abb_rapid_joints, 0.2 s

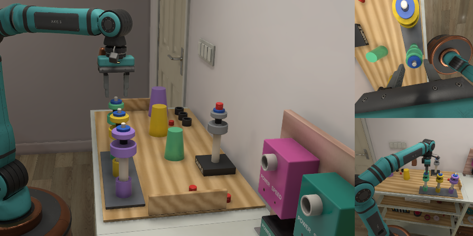R joints 2 -7 95 0 92 -129, 580 -22 1073, 0 0 -100, -81 -59 0, 50. Base. Camera 1163 -1150 1436, -29 90 -33, 95 32 4
MoveAbsJ [2.4,-7.1,95.3,-0.1,91.8,-128.5], vmax, fine, tool0;
g_MoveTo 49.7;
Set_base [0.0,0.0,0.0];

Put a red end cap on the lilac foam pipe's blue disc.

MoveAbsJ [3.4,-3.4,87.6,-0.1,95.9,-129.5], vmax, fine, tool0;
g_MoveTo 35.7;
Set_base [-0.1,0.2,0.0];
